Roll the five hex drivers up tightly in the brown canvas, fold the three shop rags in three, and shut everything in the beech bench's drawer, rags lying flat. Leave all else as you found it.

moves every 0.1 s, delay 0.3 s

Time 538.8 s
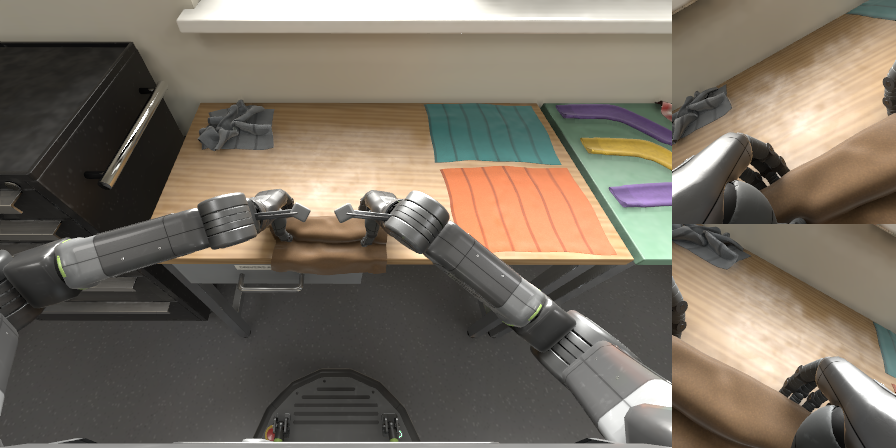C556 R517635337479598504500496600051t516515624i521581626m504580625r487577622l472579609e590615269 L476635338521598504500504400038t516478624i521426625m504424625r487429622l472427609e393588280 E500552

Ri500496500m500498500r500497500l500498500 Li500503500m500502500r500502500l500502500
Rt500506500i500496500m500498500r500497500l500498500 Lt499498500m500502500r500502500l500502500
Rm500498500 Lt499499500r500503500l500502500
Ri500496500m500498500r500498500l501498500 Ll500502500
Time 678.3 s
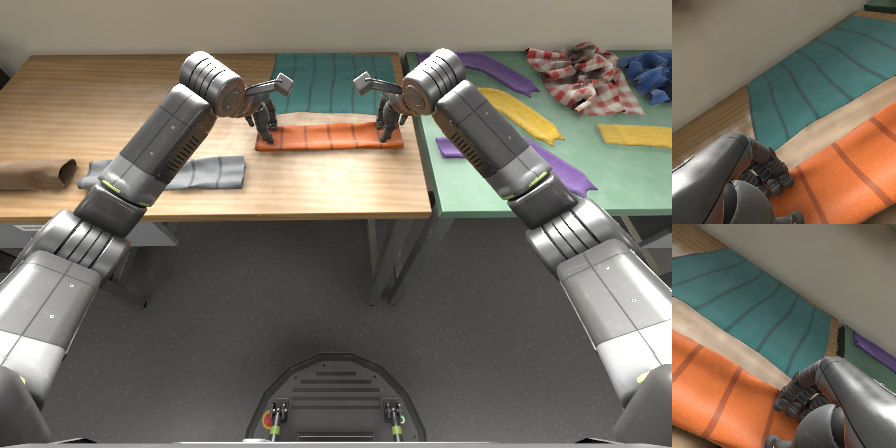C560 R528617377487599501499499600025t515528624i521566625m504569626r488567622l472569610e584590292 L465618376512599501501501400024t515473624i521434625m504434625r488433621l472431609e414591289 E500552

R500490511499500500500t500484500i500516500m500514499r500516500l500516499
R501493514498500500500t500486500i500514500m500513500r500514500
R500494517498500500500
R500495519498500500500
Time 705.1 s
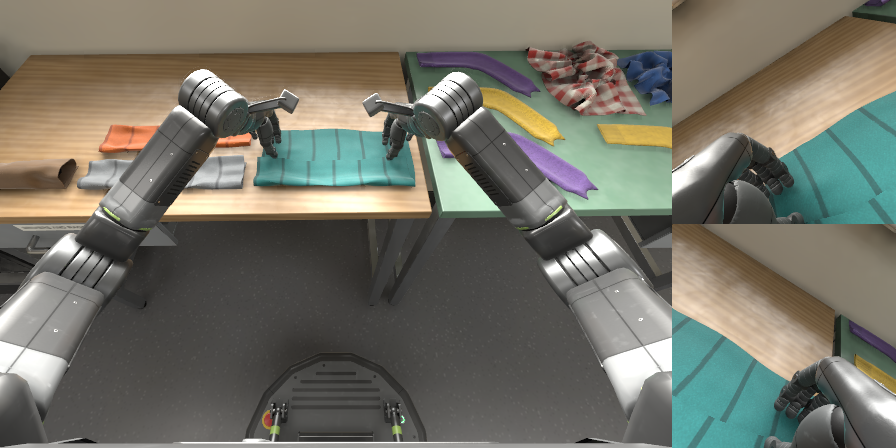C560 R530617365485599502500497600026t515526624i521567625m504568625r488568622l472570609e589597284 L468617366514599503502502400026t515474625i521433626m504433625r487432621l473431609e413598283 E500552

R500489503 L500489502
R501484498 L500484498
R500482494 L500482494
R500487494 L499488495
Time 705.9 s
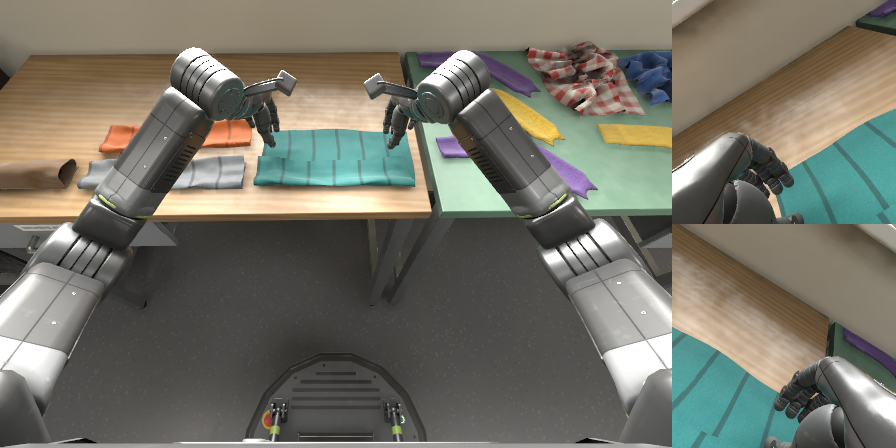C560 R530611366485599503500497600026t515526624i521567625m504568625r488568622l472570609e588594287 L468611367514599503502502400026t515474625i521433626m504433625r487432621l473431609e414595286 E500552

R500499493t500491500i500509500m500509500r500509500l500509500 L500499494t500507500i500492500m500493500r500493500l500492500
R501499489499500499500t500486500i500514500m500514500r500514500l501511500 L500499489499500500500t500512500i500487500m500487500r500488500l500489500
R501499486t500483500i500516500m500516500r500516500l500516500 L501500485t500516500i500484500m500484500r500487500l500484500
R501499484498500500500t500486500i500513500m500513500r500513500l500511500 L501500483499500501500t500515500i500486500m500485500r500486500l500486499
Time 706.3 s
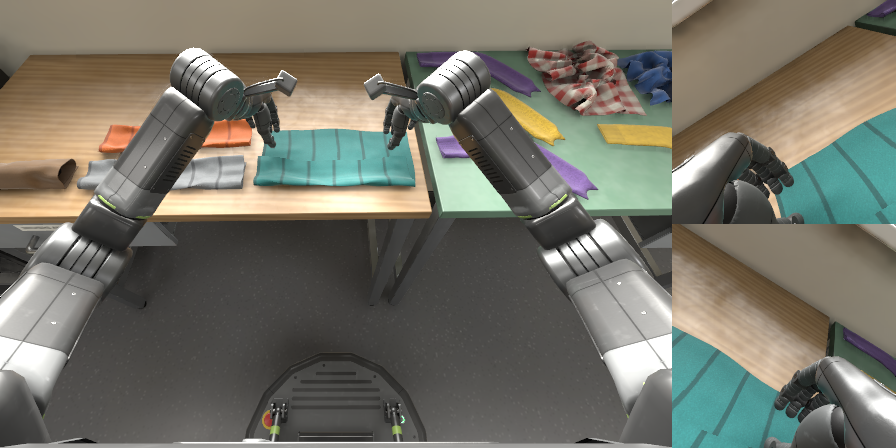C560 R530611365485599503500497600034t515523624i521571625m504571625r488572622l472574609e589595286 L468611366514599503502502400031t515476625i521430626m504430625r487430621l473428609e414595286 E500552

R501500483 L500500482498500501500r500490500
R501500482498499500500l500503499 L500499482
R501500482l500502499 L501500481498501500500l500498500
R501499483498500499500 L501500482
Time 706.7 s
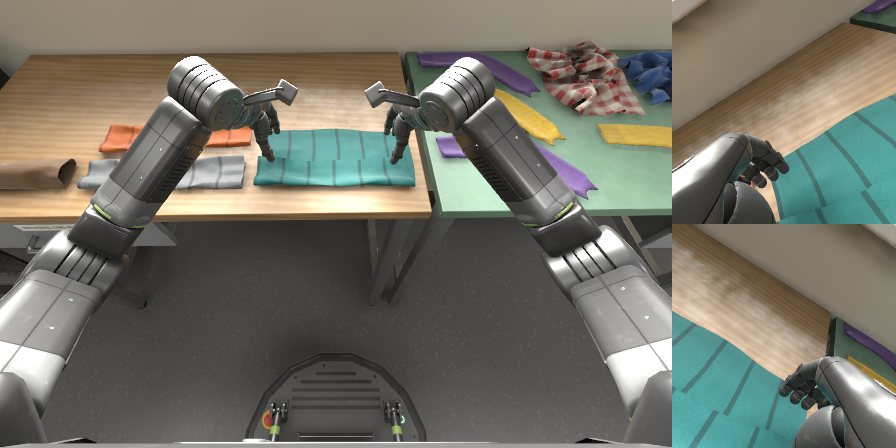C560 R531611359485599501500499600069t515505624i521588625m504589625r488589622l472589609e591596284 L469611359514599501502501400067t515494625i521412626m504412625r487412622l473410609e412597283 E500552

R501500482 L501500482498500500500e493501494
R500500482498500500500 L500500482498500500500
R501500483 L501499482
R501500483498499500500 L501500481498500500500
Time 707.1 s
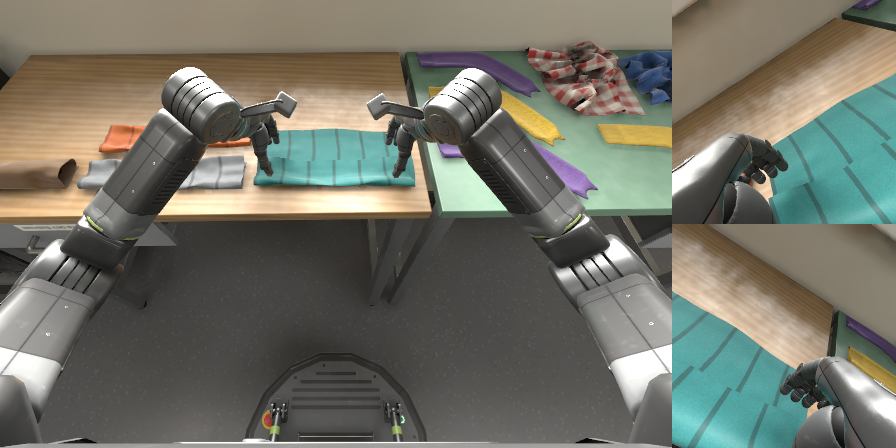C560 R531611352486599498500502600071t515504624i521589625m504589625r488589622l473588609e593597282 L469612353514599499501499400069t515495625i521411626m504411625r487411622l473410609e410598281 E500552

R501500483 L501500482498500500500
R500501485498500499500 L500502485
R501503488 L500503489
R500505492 L500505492499500500500
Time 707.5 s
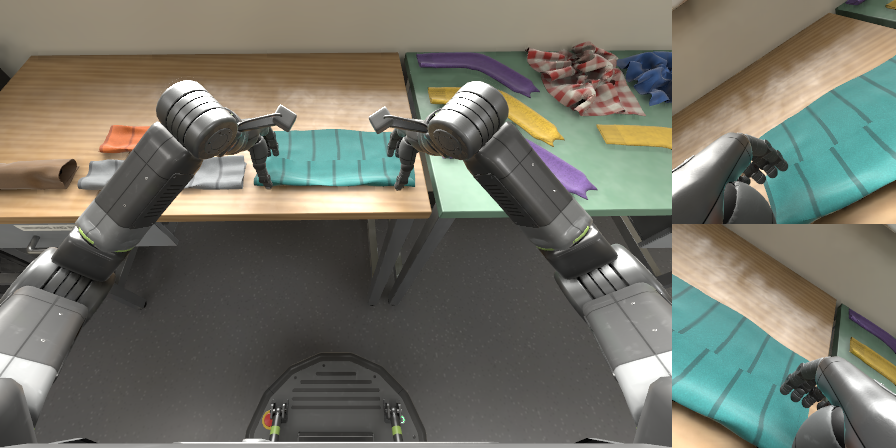C560 R531612344486599496499504600071t515504624i521589625m504589625r488589622l473588610e595599279 L469612344514599496502496400069t515495625i521411626m504411625r487411622l473410609e407599278 E500552

R500507496 L500507495
R500507497 L501507497
R500506498 L500506498
R500505498 L500505498
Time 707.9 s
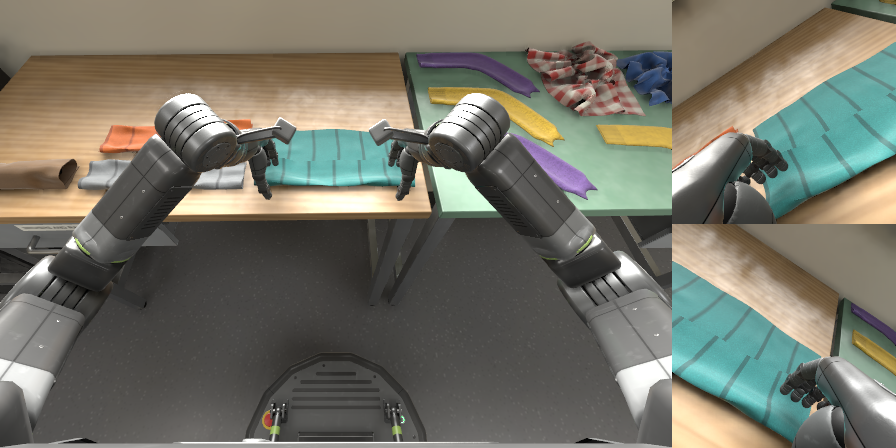C560 R531615341487599495499505600071t515504624i521589625m504589625r488589622l473588610e596600277 L469615341514599495502495400069t515495625i521411626m504411625r487411622l473410609e406601276 E500552

L500503498
R500501499
hold
hold
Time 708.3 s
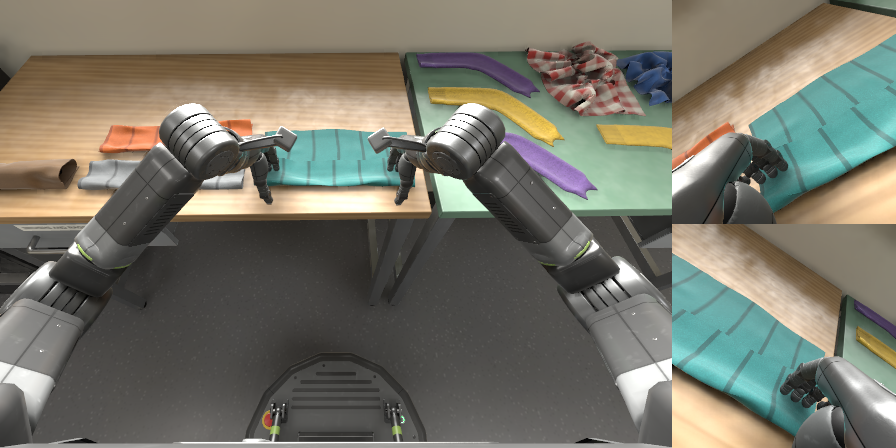C560 R532617340487599495499505600071t515504624i521589625m504589625r488589622l473588610e596601276 L469617341514599495501495400069t515495625i521411626m504411625r487411622l473410609e406602275 E500552

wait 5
R500499498
R500500496 L500500496
R500501492 L500501492
R500501488500500501500 L500501487
R500502484 L499501483
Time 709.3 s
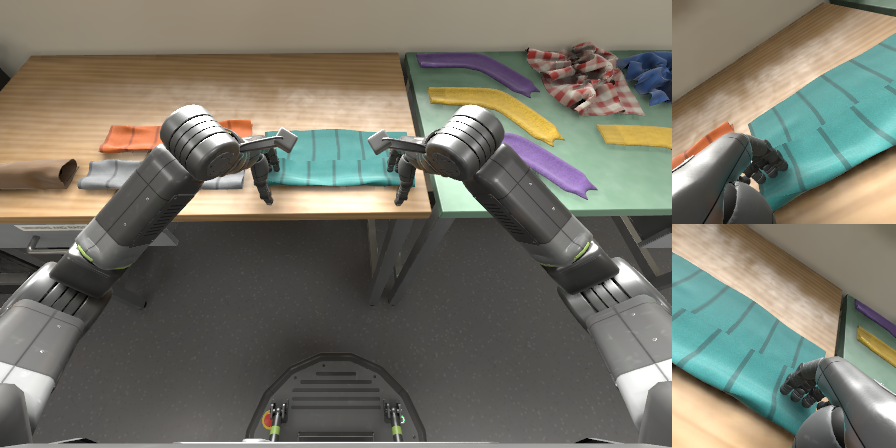C560 R531617340487599495499505600071t515504624i521589625m504589625r488589622l473588610e596601276 L469617341514599495501495400069t515495625i521411626m504411625r487411622l473410609e406602275 E500552

R500502481501500500500 L499502480501501500500
R500503480503500500500 L500502479503501500500m500501500
R500503481505500500500m500499501r500500499 L500502480505500500500
R500503482507500500500m500498501 L500503482507500500500m500502500
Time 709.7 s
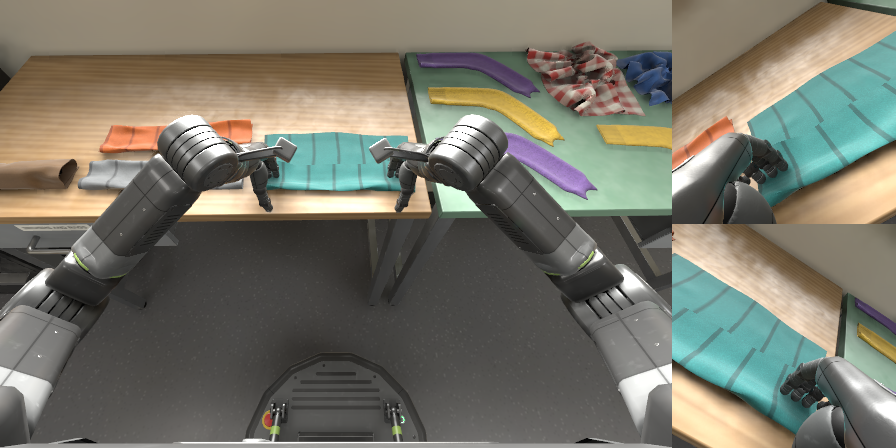C560 R531618335486599496499504600071t515504624i521589625m504590625r488590622l473588610e598603272 L469618335514599496501496400070t515495625i521411626m504410625r487410621l473410609e404603271 E500552

R500504484509500500500 L500504484509500500500
R500505485510500501500 L500504484510500500500m500502500
R500505485510500501500 L501504484511500500500
R500505484511500500500m500497500 L501504485511500500500
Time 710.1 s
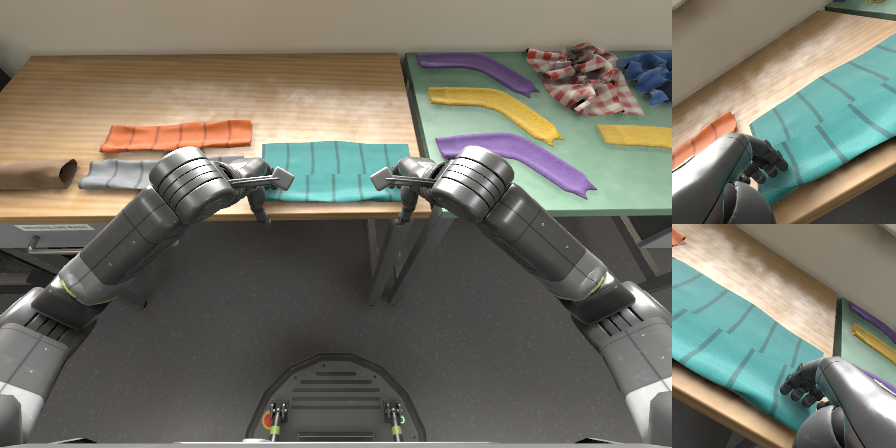C560 R531619328486599505499495600071t515504624i521589625m504591625r488590621l473588610e602605265 L469619328514599505501505400070t515495625i521411626m504410625r487410621l473410609e400606263 E500552

R501505485511500500500 L500504486511500500500
R500505487510500500500 L500504487511500500500
R500505489509500500500 L500504489510500500500
R500504491507500500500 L501503492507500500500
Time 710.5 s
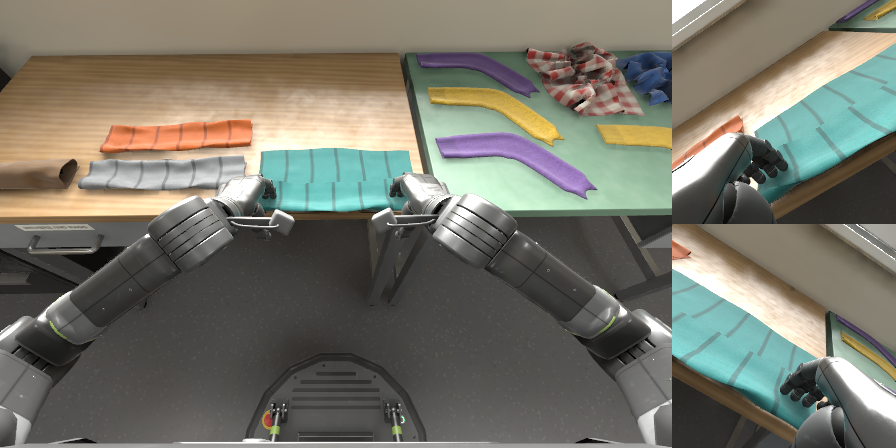C560 R531620323486597521499478598071t515504624i521589625m504590625r488590621l473588610e606608255 L469620322514597521501521402069t515495625i521411626m504411625r487410621l473410609e396608253 E500552

R500504494504500500500 L500503495504500500500
R500503497502500500500 L500502498502500500500
L500501499
hold
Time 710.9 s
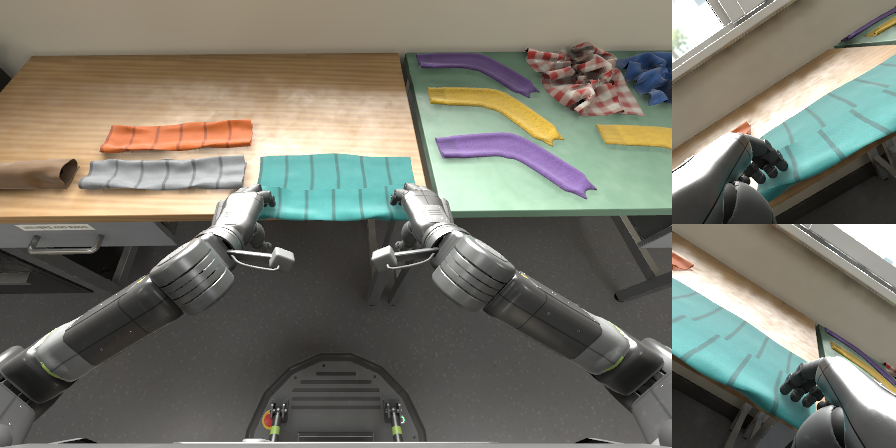C560 R531622320486594532499467595071t515504624i521589625m504589625r488590621l473588610e608609250 L469622319514594532501533405069t515495625i521411626m504411625r487410621l473410609e395609247 E500552

Rm500497500
Rm500496500
R500502500502500500500t500503500i500499500m500499500r500496501l499500500 L500501501502500500500t501499500i500499500m500501500r500503500l500502500
R500503501505500500500t501508500i500496500m500498500r500494501l499498500 L500502501506500500500t501493500i500502500m500502500r500505500l500503500
R500503501508500500500t500503500i500497500m500498500r500498500l499502499 L500502501509500500500t500497500i500503500m500504501r500503500l499500500
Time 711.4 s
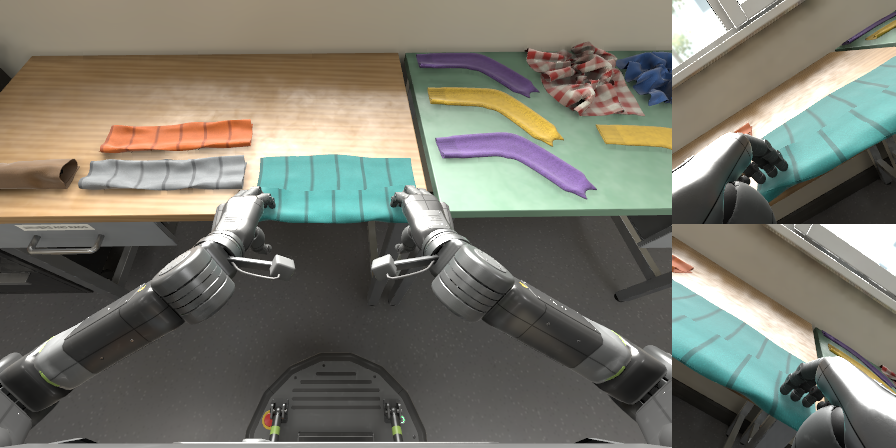C560 R531622319486593534499465594071t515504624i521589625m504590625r488590621l473588610e608609248 L469622318513593534501535406069t515495625i521411626m504410625r487410621l473410609e394610246 E500552

R500503502509500501500t500503500m500499500r500496500l500500499 L500503501510500500500t500496500i500502500m500502500r500504500l499500499
R500503502510500501500t500507500i500496500m500497500r500495500l500499499 L500503502510500500500t500499500m500502500r500502500l499496499
R500503502510500500500t500502500i500497500m500495500r500498500l499502499 L500502502510500500500r500503500l499500499
R500503502510500500500t500502500i500496500m500495500r500498500l499504498 L500502502509500500500t500495500i500503500m500502500r500503500l499501499
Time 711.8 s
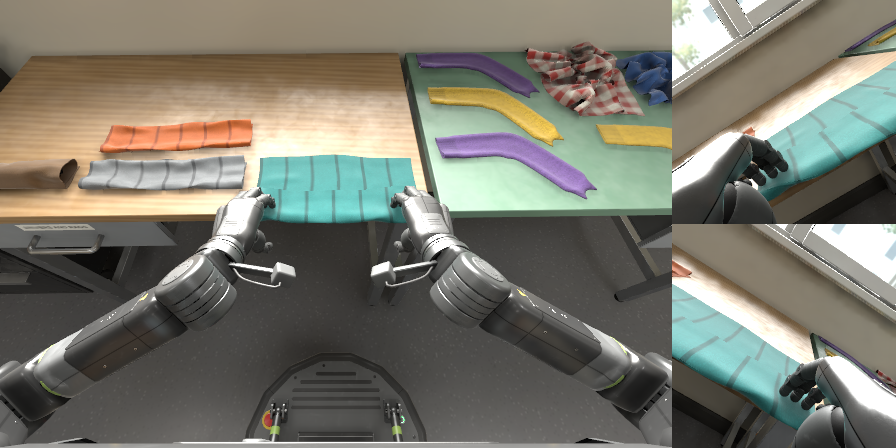C560 R531623320485589542499457590064t515509624i521586625m504589625r488586622l473584611e609610244 L469623319513589543501543410063t515491625i521413626m504413625r487414621l473415610e394610241 E500552

R500502502510500500500m500495500r500498500l499505498 L500502502509500500500t500499500i500501500m500502500r500502500l500497499
R500502502510500500500t500505500i500497500m500499500r500495500l499499498 L500502502510500500500t500497500i500504500m500505500r500503500l500497498
R500502502509500500500t500502500m500498500r500498500l499505498 L500501502510500500500i500504500m500505500l499496498e500501490
R500502502509500501500t500503500i500496500m500495500r500497500l499501498 L500501502510500500500t500496500m500505500r500504500l499503499
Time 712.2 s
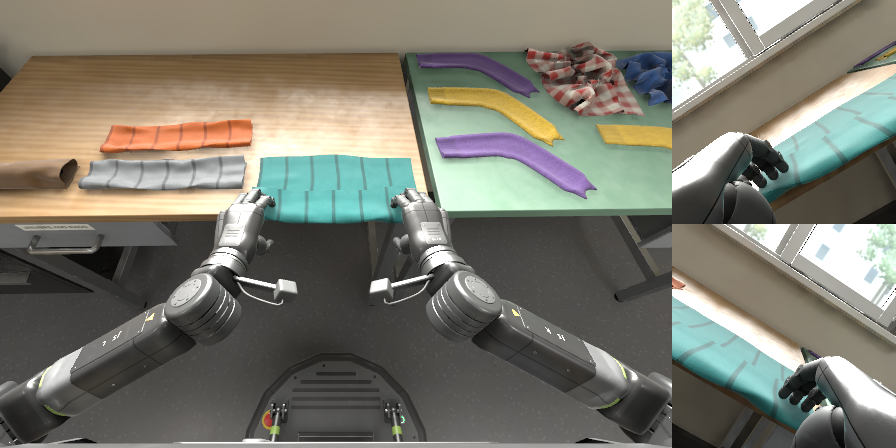C560 R531624321485583554499446584057t515512624i521582625m504585625r488583622l473582611e609611239 L469624320513583554501554416060t515489625i521414626m504414625r487417621l473418611e394611237 E500552

R500501503510500501500i500497500l500499499e499502492 L500501503510500500500i500504500m500504500
R500501503510500500500t500503500i500496500m500495500r500496500l500496500 L500502503510500500500t500496500i500505500m500505500r500504500l500504498
R500501502510500500500t500503500i500498500m500499500r500494500l500493500 L500501503510500500500i500505500l500500499
R500501502510500500500t500508499i500496499m500498499l500493500 L500501502510500500500t500496500i500505500m500504500r500504500l500503499
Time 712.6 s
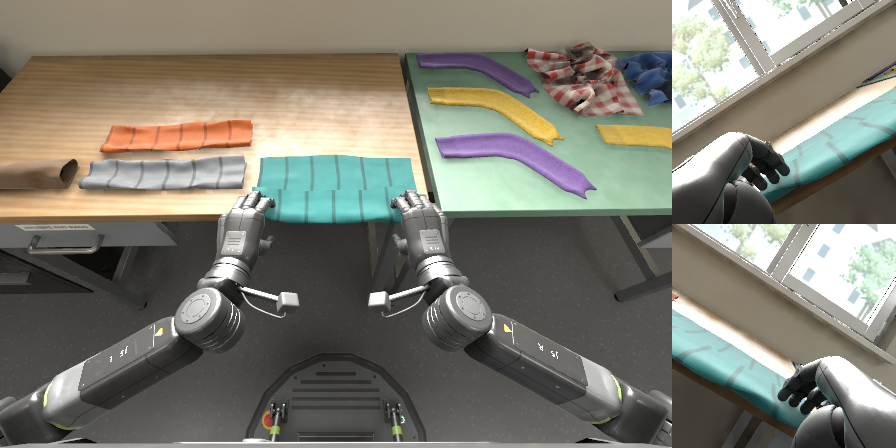C560 R531624322485574566499433574049t515516624i521578625m504580625r488579622l472584609e608613233 L469624322513573567501567426050t515485625i521419626m504420625r487421622l473419611e394612231 E500552

R500502502510500500500t500503500i500497500m500496500r500498500l500497500 L500501502510500500500t500496499i500503499m500501500r500506500l500506500
R500501503510500501500t500503500i500496500m500495500r500497500l500498500 L500501502510500500500t500499500i500503500m500502500r500502500l500501500
R500501503510500501500 L500500502510500500500t500499500m500501500r500503500l500504500
R500501502509500500500t500499500i500501500m499500500r500495500l500495500 L500501502510500500500t500495500i500504500m500502500r500504500l500505500
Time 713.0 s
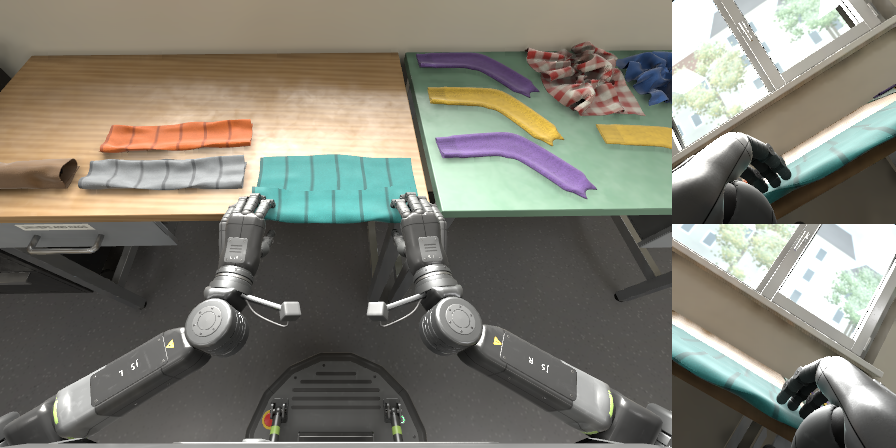C560 R531624324485563576499423564039t515521624i521574625m504577625r488574622l472575609e607614230 L469624323513563577501577437041t515481625i521425626m504426625r487425622l473423609e396614227 E500552

R500501502509500500500t500505500i500498500m500499500r500495500l500495500 L500501502509500500500t500498500i500503500m500502500r500502500l500501500e502501501
R500499501508500500500t500501500i500499500m500498500r500498500l500498500 L500499501507500500500t500496500i500505500m500505500r500503500l500503500
R500498500t500504500i500496500m500495500r500498500l500498500 L500497501504500500500t499496500m500505500
R500497500t500503500i500496500m500495500r500496500l500496500 L500497500i500505500m500505500r500505500l500505500
